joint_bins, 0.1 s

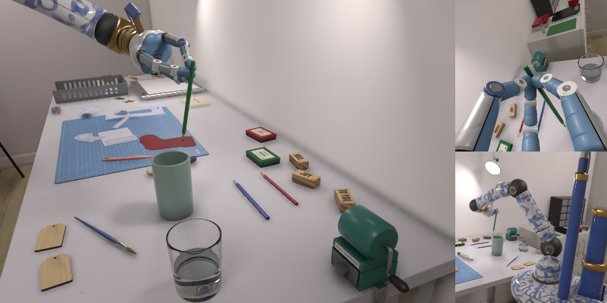R joints -7 32 -20 92 -72 68 -94, 550 -302 294, 0 -96 -27, -54 23 -81, 0, tips 0 -6 146, 7 5 147, -7 2 146. Torso joints 431. Camera 99 -801 406, 68 62 -39, 66 -75 -4

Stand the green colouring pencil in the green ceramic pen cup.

123 130 126 134 121 134 134 9 128 128 128 128 128 128 128 128 128 128
